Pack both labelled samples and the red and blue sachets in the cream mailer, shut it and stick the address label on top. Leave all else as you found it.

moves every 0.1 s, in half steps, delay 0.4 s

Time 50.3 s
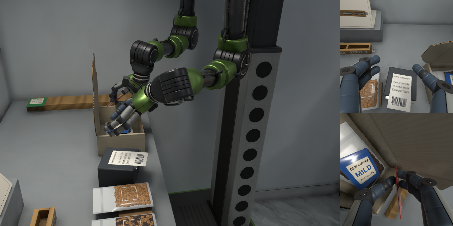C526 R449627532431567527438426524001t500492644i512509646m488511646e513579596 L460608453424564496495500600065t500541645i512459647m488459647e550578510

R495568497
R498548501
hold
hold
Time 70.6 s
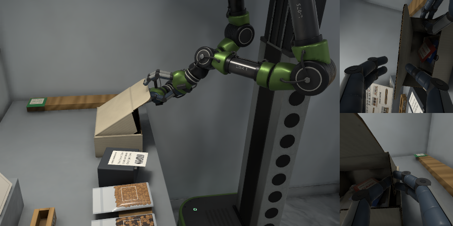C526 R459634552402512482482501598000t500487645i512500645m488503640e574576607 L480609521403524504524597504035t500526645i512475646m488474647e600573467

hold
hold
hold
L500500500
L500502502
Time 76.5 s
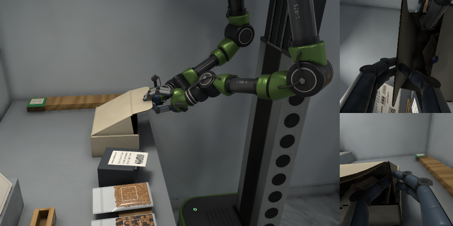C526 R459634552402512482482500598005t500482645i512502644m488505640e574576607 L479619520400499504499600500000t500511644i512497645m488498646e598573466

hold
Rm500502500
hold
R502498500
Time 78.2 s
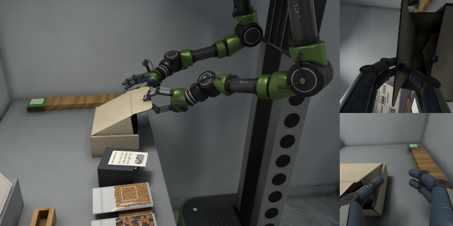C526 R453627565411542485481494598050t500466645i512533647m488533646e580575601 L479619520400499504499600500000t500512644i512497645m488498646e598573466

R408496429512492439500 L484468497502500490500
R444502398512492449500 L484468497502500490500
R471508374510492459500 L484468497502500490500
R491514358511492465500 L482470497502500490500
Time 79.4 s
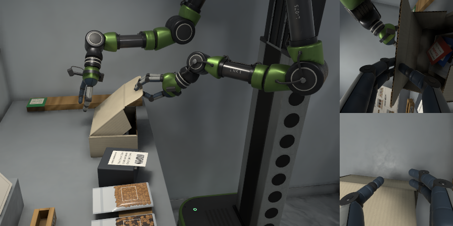C526 R419632529475596492467499594050t500466645i512533647m488533646e507567580 L471607519401514504515599503000t500512644i512496645m488498646e598574472

R533528496 L492502500498500512500
R528516501 L496518499496500522500
L498530500495500528500t500482492i500519489m500521487
Rt500497501 L496542497494500531500
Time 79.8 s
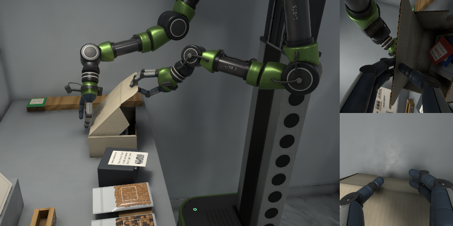C526 R422642517481598493465500594050t500466645i512533647m488533646e502563574 L468604518402520504520598504000t500512644i512496645m488498646e596576475

R520516504t500496501 L494548497494500531500t500485493i500521488
Rt500495501 L490552498494500531500t500483491i500519490m500520489
Rt500494501 L488552498494500529500
L484550497495500526500
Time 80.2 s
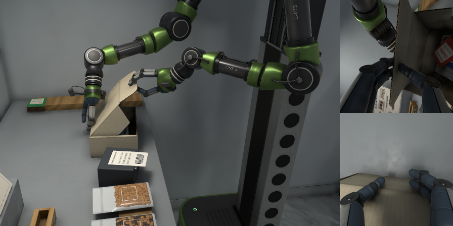C526 R424643516480598492467501594047t500469645i512533647m488533646e503564574 L467604518401512504512599502000t500510643i512495646m488497646e596575475

Rt500494501 L482546497496500520500
Rt500493501 L482544497497500516500
L480540496498500512500t500482490i500518492
L482532497
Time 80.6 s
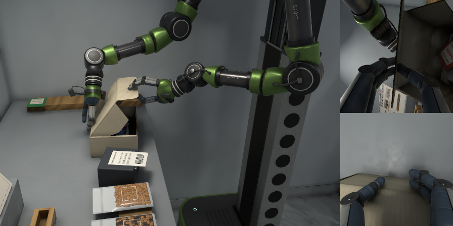C526 R424644516480598491468502595047t500468645i512533647m488533646e503564574 L466609518400495504495600499000t500508642i512494646m488494647e596575474

Rt500493502 Lt500479488i500515493
hold
Rt500493501
hold
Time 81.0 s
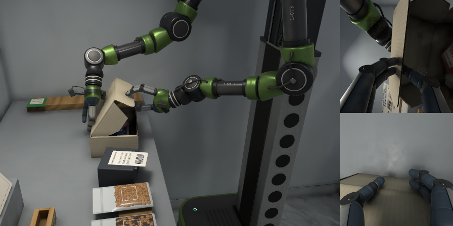C526 R424644516481598491467502594049t500467645i512533647m488533646e504564574 L464615517401484504484599497000t500511643i512495645m488494647e592577476

hold
L504508499502502492500t500487493i500510496m500515494
L508504500502502490500t500498499i500502499m500503499
L514502503502502488500t500501500i500499500m500499500
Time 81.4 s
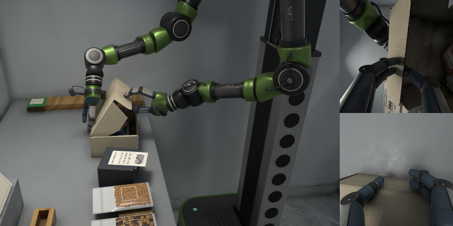C526 R424643517481598491467502594050t500466646i512533647m488533646e504564574 L463617517402481504481598496001t500511644i512495646m488493647e591577478

L516496503502500488500t500502500i500497500m500497500
L518492503502500488500t500503500i500496500m500496500
L518486503502500490500t500506500i500491500m500492500
Rt500497501 L518486503502500488500t500515501i500482500m500483499
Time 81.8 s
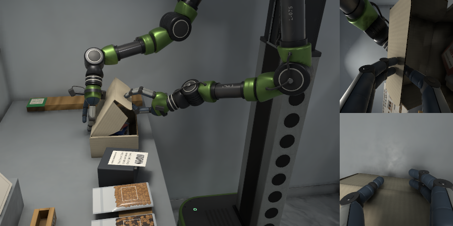C526 R425644517481598491467502594050t500466646i512533647m488533646e504564574 L463617517402483504483598497002t500513645i512494646m488492647e591577477

Rt500499500 L518482503502500488500t500520501i500474499m500476498
Rt500501500 L517480505503500486500t500514500i500474498m500476497
Rt500503500 L517480505503500486500t500507500i500480498m500483498
Rt500503500 L517478505502502488500i500493500m500497500
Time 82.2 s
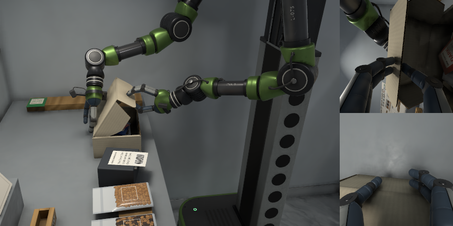C526 R426644516481598491466502594054t500462646i512533647m488533646e504564574 L465616517401488504488599498010t500516645i512489646m488487647e593576476

Rt500504500 L515478505502502488500i500504501m500505501
Rt500504499 L513476505502500490500i500508501
L513478505502500488500i500507501m500505501
Rt500503499 L524480505502500488500i500504501
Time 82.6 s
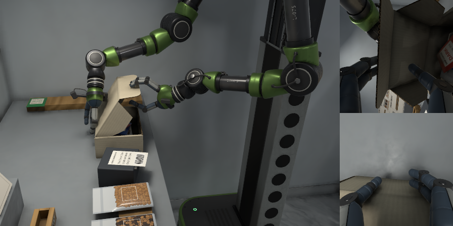C526 R426646516481598492466501594054t500461646i512533647m488533646e505565574 L467613518400494503494600499054t500533645i512462645m488462645e596575474

L537484507503500486500
L555486511503500482500
L564484514504500478500
L557468511506500471500
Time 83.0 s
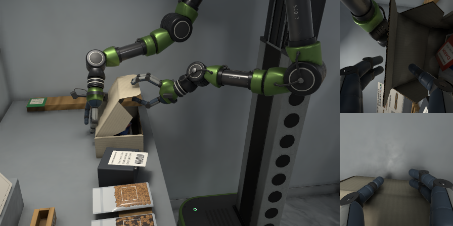C526 R426646517481598493465500594050t500466645i512533647m488533646e505565574 L470610518400501504501600500049t500533645i512466646m488467646e597575472

L539444508507500463500
Rt500499500 L520420504509500455500
L506408503509500451500
L501426504508502461500
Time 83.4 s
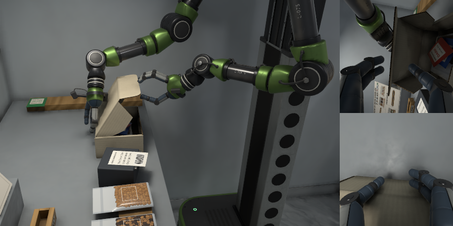C526 R426646517481598493465500594049t500467645i512533647m488533646e505565574 L477608520401511504511599502048t500533645i512468647m488468647e600573468

hold
Rt500499501 L502480502
hold
hold
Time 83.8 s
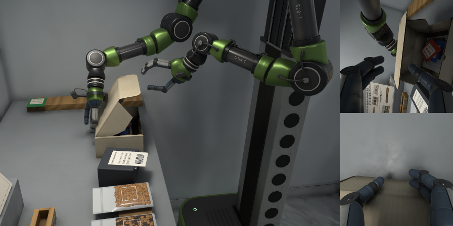C526 R426646517481598493465500594049t500467645i512533647m488533646e505565574 L480597520406533504533594507048t500533645i512468647m488468647e600573469

hold
L475488491501500494500
Rt500500499 L449480480503502486500
L424478473505502476500
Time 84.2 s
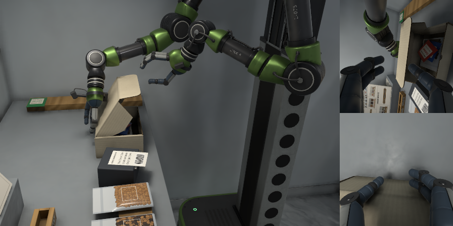C526 R426646517481598493465500594050t500466646i512533647m488533646e505565574 L480594520408540506540591507048t500533645i512468647m488468647e597575473

L415486474505502472500
L417500478506502469500
L428514484504500468500
L455528489503500472500
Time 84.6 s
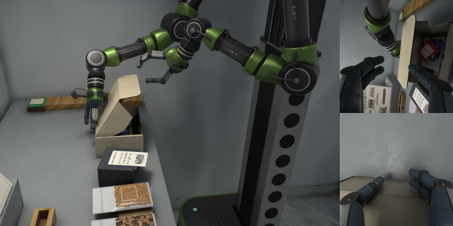C526 R427646517481598493465500594050t500466646i512533647m488533646e505565574 L476592518410543506544590508048t500533645i512468647m488468647e595576476

L484540497502500478500
L512546502503500486500
L526546505502500490500
L534546504502500492500
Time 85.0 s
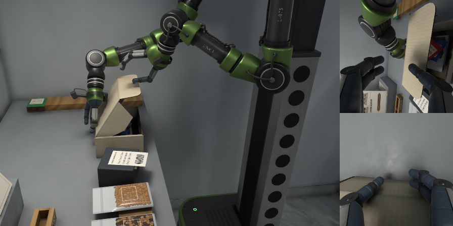C526 R426646517481598493465500594050t500466645i512533647m488533646e505565574 L464593515418557509558581510048t500533645i512468647m488468647e579580486

L531544506502500492500
L526548505502500492500
Rt500500501 L518550503502500492500
L510552502502500492500
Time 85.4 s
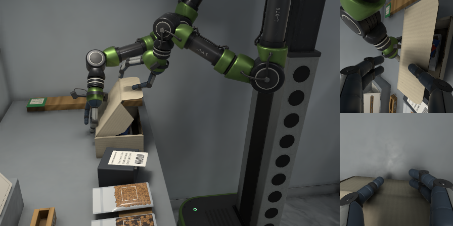C526 R426646517481598493465500594050t500466645i512533647m488533646e505565574 L464599515423563509564576511048t500533645i512468647m488468647e575580487

L504552501502500492500
L496552499502500492500
L490550498502500492500t500502501
L484548497
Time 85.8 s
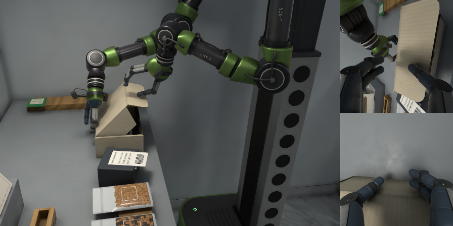C526 R426646517481598493465500594050t500466645i512533647m488533646e505565574 L468606516426566510567573511047t500532645i512468647m488468647e578580486

L482544497501500496500
L480542498500500498500
L482540499500500498500
Rt500500499 L488540498t500499500
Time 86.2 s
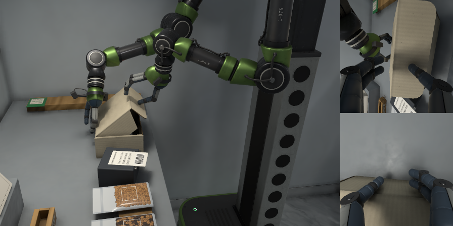C526 R426646517481598493465500594050t500466646i512533647m488533646e505565574 L468615516429570511571570512048t500533646i512468647m488468647e578580487

L496540499t500498500
L506540501500500502500
L512538502499500504500
L518536503500500498500t500498500
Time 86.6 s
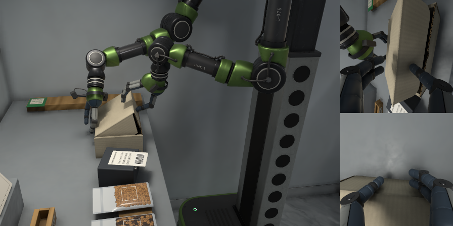C526 R426646517481598493465500594050t500466646i512533647m488533646e505564574 L466621515431571511572568513050t500535646i512468647m488468647e575580487

L520532504502500488500t500498499
Rt500499500 L520526504503500474500t500498499
L518520503505500464500
L516520503506500460500
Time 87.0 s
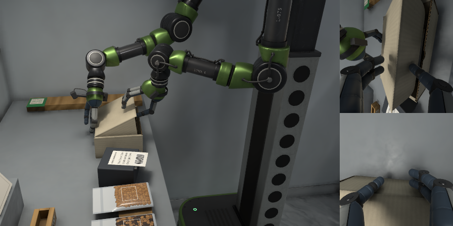C526 R426646517481598493466500594049t500466645i512533647m488533646e505564574 L466627515431572511572568513049t500534646i512468647m488468647e576580487

Rt500499501 L518526503507500465500t500500501m500503500
L516532503505500474500m500504500
L514538503503500482500
L512540502t500501500m500505500
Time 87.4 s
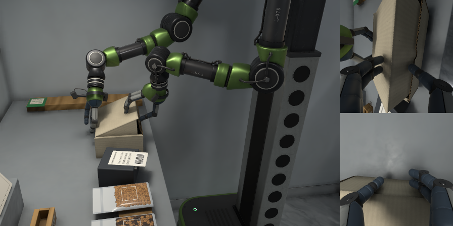C526 R426646517481598493465500594050t500466645i512533647m488533646e505565574 L469632516440579512580558514049t500532645i512467647m488465647e574580488

L510540502
L508530502m500506499
Lm500507499
Lm500507499
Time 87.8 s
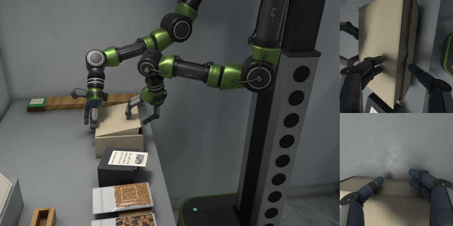C526 R426646517481598493465500594051t500465646i512533647m488533646e505565574 L471637516451586514587547515049t500533646i512467647m488465647e568580489

Lm500507499
Rt500501499
Lm500507499
hold
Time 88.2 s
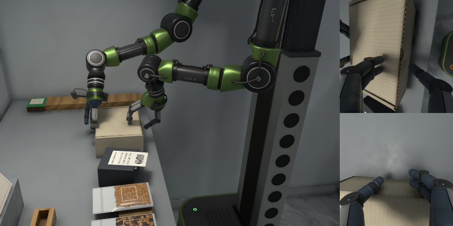C526 R426646517481598493465500594051t500465646i512533647m488533646e505565574 L472641516452587514588546515049t500533646i512467647m488466647e568580489

R500494500t500504500i500496500m500496500 L504494501500500502500t500495500i500505500m500507500
R493466503t500504500i500495500 L515460495497500514500t500488500i500512500m500513500
R487434506498502500500t500504500i500495500m500496500 L527424485493498525500t500488500i500513500
R491416517492508498500t500504500i500495500m500496500 L537414454489492535500t500497499i500503499m500502499
R502416531483516495500t500504500i500495500m500496500 L544426421485484538500t500489497i500509498m500508498
R520432555467526492500t500504500i500495500m500496500 L545450391480478539500t500497499i500503499m500502499
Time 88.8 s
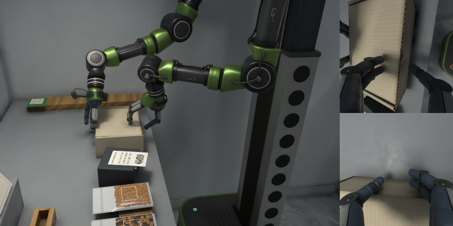C526 R426646517481598493465500594049t500467645i512532647m488533646e505565574 L472642516452587514588546515047t500533646i512468647m488469647e568580489

R534450576454536487500t500504500i500495500m500496500 L545468372479474537500t500488497i500510498m500509498
R548464591444542485500t500504500i500495500m500496500 L542484364479472537500t500484494i500513496m500513496
R553472594440546484500t500504500i500495500m500496500 L543498360477470536500t500500501i500500501m500499501
R549478585446542486500t500504500i500495500m500496500 L543510358477470536500t500507503m500496502
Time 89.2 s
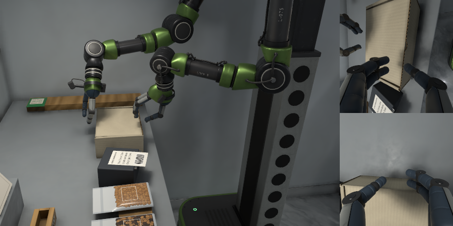C526 R425635518482598490468504595038t500472645i512526647m488528646e507567577 L476631511440580509580558515027t500523645i512478646m488478646e581579486

R542482567456534487500t500504501i500495500m500496501 L543522358477470534500m500493503
R526488544471522492500t500504501i500495500m500496501 L544530358477470534500
R516494523t500504500i500495500m500496500 L542536364478472532500
Rt500506500i500495500m500494500 L532528398483478525500
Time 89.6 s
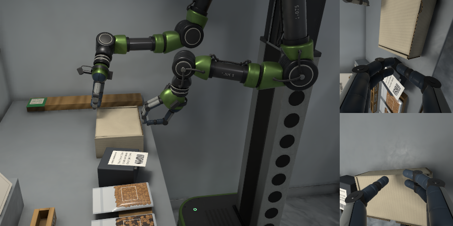C526 R431629530484594469488530595028t500476645i512521647m488523646e520574588 L482627490426567492565574518002t500508641i512489644m488489643e598576487

Rt500506500i500495500m500494500
Rt500505500i500495500m500495500 L511508474
Rt500506500i500494500m500494500 L506502491
Rt500506500i500494500m500494500
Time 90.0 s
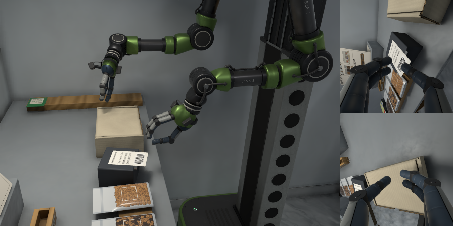C526 R436626538483587453504548588019t500481646i512515647m488519647e530578594 L488631468418551474548586518019t500519645i512483646m488482646e609572496

Rt500506500i500494500m500494500
Rt500505500m500494500 L500504500498500502500
Rt500503499i500497499m500497499 L494528501494502511500
Rt500510495i500492496m500492496 L487552502492502523500
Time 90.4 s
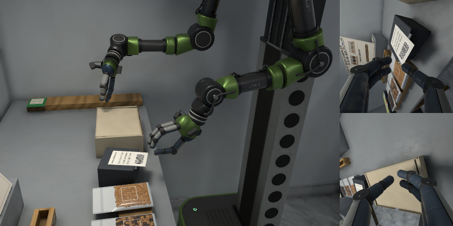C526 R436626538483587453505548587007t500487646i512510647m488513647e531578594 L490633461417544467541590517019t500519645i512483647m488482646e610571500

Rt500515492i500489494m500489494 L479560504491502525500
Rt500522487i500483491m500483492 L471552503492502523500
Rt500515492i500488494m500489495 L463532501
Rt500507497i500493497m500494498 L459518500497502507500
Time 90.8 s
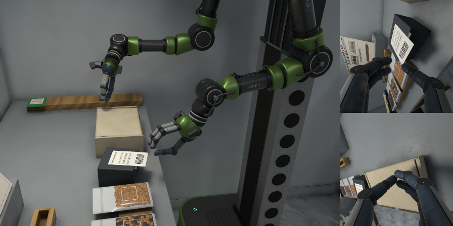C526 R436626538483587453505548587000t500493646i512504647m488506647e531578594 L490634461416543467540590516019t500519645i512483647m488482646e610571500

Rt500499500i500499500m500500501 L467506500
Rt500498500i500501500m500501500
Rt500499500m500501500
hold
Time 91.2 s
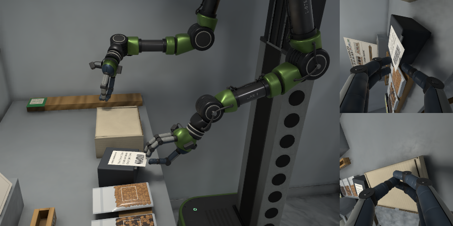C526 R436626538483587453505548587000t500498643i512502645m488503645e531578594 L486642461411531466529595511019t500519645i512483647m488482646e607572498

Ri500499500
hold
Lt500496500i500504500m500503500
Li500505500m500504500
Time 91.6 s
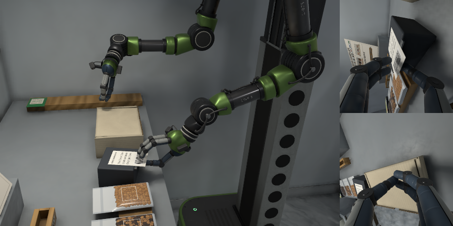C526 R436626538483587453505548587000t500495644i512504646m488504646e531578594 L481643461411530466528596510019t500519645i512483647m488482646e603574496

Lt500496500m500504500
Lt500496500i500505500m500504500
Rm500499500 Lt500496500i500505500m500504500
Lt500496500i500505500m500504500
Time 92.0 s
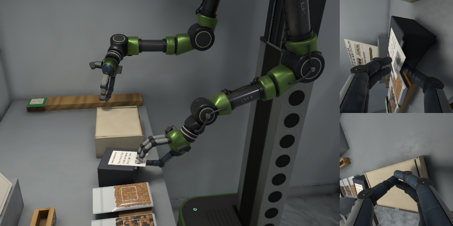C526 R436626538483587453505548587000t500495644i512504646m488504646e531578594 L481643461411530466528596510017t500518645i512484647m488483646e603574496

Lt500496500i500505500m500504500
Lt500496500i500505500m500505500
Lt500496500i500504500
Rt500501500 Lt500495500m500505500
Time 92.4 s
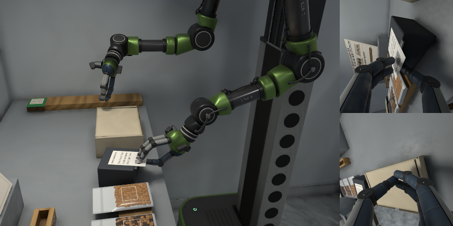C526 R436626538483587453505548587000t500495644i512503646m488504646e531578594 L481643461411530466528596510008t500513645i512489647m488487646e603574496

Lt500499499i500502499m500501499
Lt500496497i500505497m500503498
Lt500493496i500507496m500506497
Lt500492496
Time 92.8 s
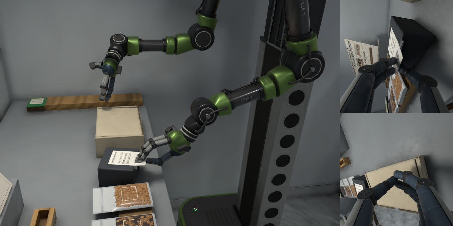C526 R436626538483587453505548587000t500495644i512503646m488504646e531578594 L482643461411530466528595510000t500509645i512493647m488492647e603574496

L504496501m500505498
L508486502499500504500
L512472500i500506498
L516458501499500506500
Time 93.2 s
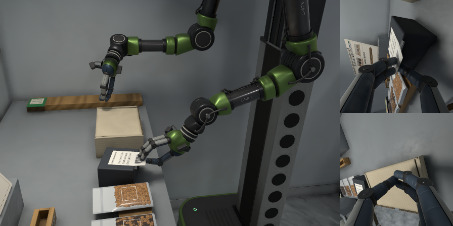C526 R436626538483587453505548587000t500495644i512504646m488504646e531578594 L481643461411530466528596510000t500509645i512494646m488493646e603574496

R502498500 L514444501499500506500t500494498m500505498
L506430499
L500420500
L494410501
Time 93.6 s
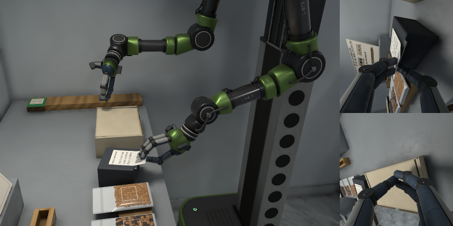C526 R436626538483587453505548587000t500495644i512504646m488504646e531578594 L482640461410528466527596510000t500507644i512494646m488493646e604574496

L492410500
L496432501
hold
hold
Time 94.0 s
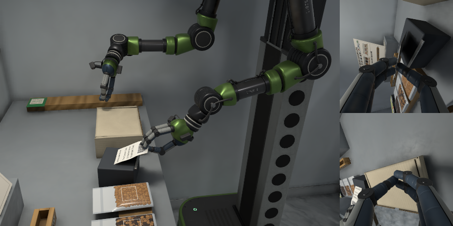C526 R436626538483587453505548587000t500495644i512504646m488504646e531578594 L483630461410526466525596510000t500507644i512494646m488493646e608572498

hold
hold
L500498500
L499498506
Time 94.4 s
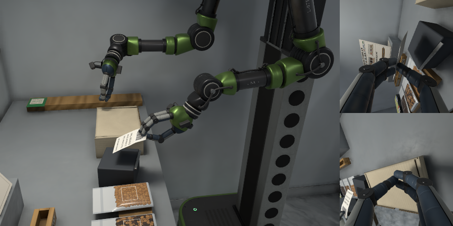C526 R436626538483587453505548587000t500495644i512504646m488504646e531578594 L482621461410527466525596510000t500507644i512494646m488493646e610571498

L486500540500496500500
L472500580500490500500
L460500614498486500500
L455498630498484502500
